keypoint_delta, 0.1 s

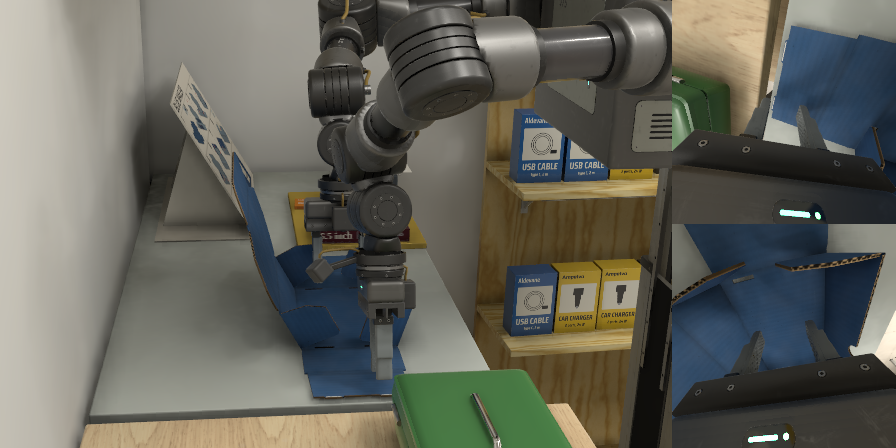R 14 580 1403, 2 99 -17, 100 0 10, 58. L 66 599 1132, 3 96 -26, -10 26 96, 38. Camera 1515, 0 33 94, 100 -1 0

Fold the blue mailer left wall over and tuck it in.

R499463519460500498540500506 L492483462500494505493521576
